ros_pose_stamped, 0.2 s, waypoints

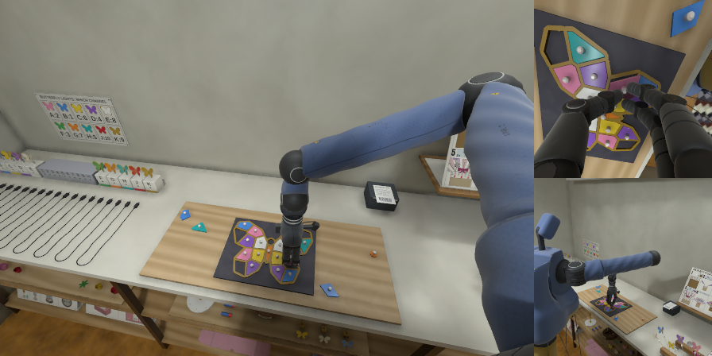R 582 -246 72, 0 1 -100, -96 29 0, 0, tips 0 -11 176, 15 15 178, -15 8 177. Head -17 38. Camera 138 -33 796, 75 -23 -62, -29 -96 0
pose: {position: {x: 0.5821, y: -0.2456, z: 0.0721}, orientation: {x: -0.596, y: 0.803, z: 0.003, w: 0.001}}
gripper: {position: 0.0005}
thumb: {thumb_x: 0.0000, thumb_y: -0.0114, thumb_z: 0.1765}
index: {index_x: 0.0152, index_y: 0.0149, index_z: 0.1783}
middle: {middle_x: -0.0152, middle_y: 0.0083, middle_z: 0.1769}
head: {pan: -0.298, tilt: 0.668}

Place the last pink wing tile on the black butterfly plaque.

pose: {position: {x: 0.5818, y: -0.2476, z: 0.0606}, orientation: {x: -0.595, y: 0.803, z: 0.001, w: -0.001}}
gripper: {position: 0.0000}
thumb: {thumb_x: 0.0000, thumb_y: -0.0093, thumb_z: 0.1756}
index: {index_x: 0.0152, index_y: 0.0118, index_z: 0.1772}
middle: {middle_x: -0.0152, middle_y: 0.0084, middle_z: 0.1769}
